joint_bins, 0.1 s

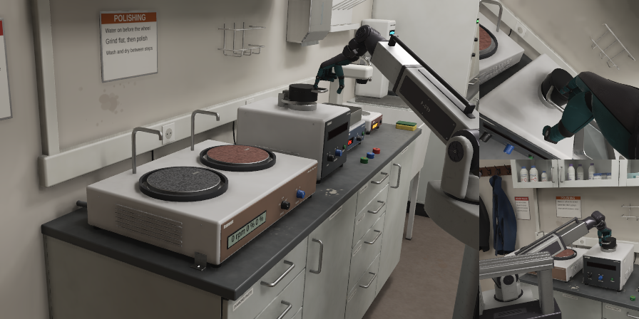R joints 84 113 146 25 -78 -37, 212 -656 331, 5 -7 -100, 71 -70 9, 49, tips 15 2 122, 15 94 121, 6 36 87, -8 32 78, -18 32 71. Torso joints 680. Camera 1040 1169 661, -25 -92 -30, -97 26 3

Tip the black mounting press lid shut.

128 130 129 128 126 129 131 128 128 128 128 128 128 128 128 128 128 128 128 128 128 128 128
